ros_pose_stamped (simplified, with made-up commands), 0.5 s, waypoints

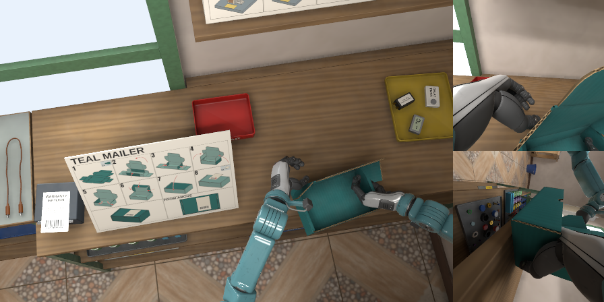R 607 -84 829, 84 10 -53, -6 99 8, 4, tips 15 39 123, 19 57 124, 5 58 124. L 631 112 947, 18 -71 -68, -97 -25 0, 24, tips 15 -26 124, 22 -66 125, 4 -64 125. Base. Camera 322 362 2196, 30 -4 -95, -16 -99 0
right_pose: {position: {x: 0.6067, y: -0.0842, z: 0.8285}, orientation: {x: -0.006, y: 0.875, z: 0.051, w: 0.481}}
right_gripper: {position: 0.0038}
right_thumb: {thumb_x: 0.0153, thumb_y: 0.0385, thumb_z: 0.1230}
right_index: {index_x: 0.0188, index_y: 0.0566, index_z: 0.1235}
right_middle: {middle_x: 0.0047, middle_y: 0.0581, middle_z: 0.1236}
left_pose: {position: {x: 0.6306, y: 0.1119, z: 0.9468}, orientation: {x: 0.722, y: -0.563, z: 0.319, w: 0.246}}
left_gripper: {position: 0.0241}
left_thumb: {thumb_x: 0.0152, thumb_y: -0.0260, thumb_z: 0.1243}
left_index: {index_x: 0.0215, index_y: -0.0657, index_z: 0.1254}
left_middle: {middle_x: 0.0043, middle_y: -0.0645, middle_z: 0.1249}
base: {forward: 0.0000, left: 0.0000, turn_left: 0.000}

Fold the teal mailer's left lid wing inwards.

right_pose: {position: {x: 0.6090, y: -0.0880, z: 0.8249}, orientation: {x: -0.021, y: 0.920, z: 0.042, w: 0.388}}
right_gripper: {position: 0.0000}
right_thumb: {thumb_x: 0.0195, thumb_y: 0.0664, thumb_z: 0.1085}
right_index: {index_x: 0.0201, index_y: 0.0404, index_z: 0.1166}
right_middle: {middle_x: 0.0042, middle_y: 0.0517, middle_z: 0.1200}
left_pose: {position: {x: 0.6118, y: 0.1632, z: 0.9474}, orientation: {x: 0.753, y: -0.586, z: 0.237, w: 0.183}}
left_gripper: {position: 0.0438}
left_thumb: {thumb_x: 0.0155, thumb_y: -0.0144, thumb_z: 0.1244}
left_index: {index_x: 0.0215, index_y: -0.0725, index_z: 0.1255}
left_middle: {middle_x: 0.0043, middle_y: -0.0733, middle_z: 0.1250}
base: {forward: 0.0000, left: -0.0001, turn_left: -0.001}
